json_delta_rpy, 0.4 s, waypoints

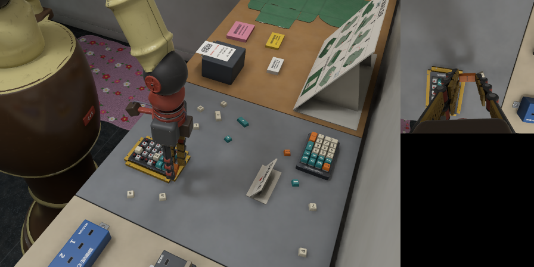R 505 -134 89, 0 0 -100, 2 -100 0, 34. Base. Camera 708 -622 779, -18 65 -74, 96 27 0

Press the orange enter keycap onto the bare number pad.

{"arm": {"position": {"x": -66.9, "y": 27.4, "z": -4.3}, "rotation": {"roll": 0.3, "pitch": 0.3, "yaw": 40.6}, "grip": 0.22}, "base": {"forward": -0.1, "left": -0.2, "turn_left": 0.0}}
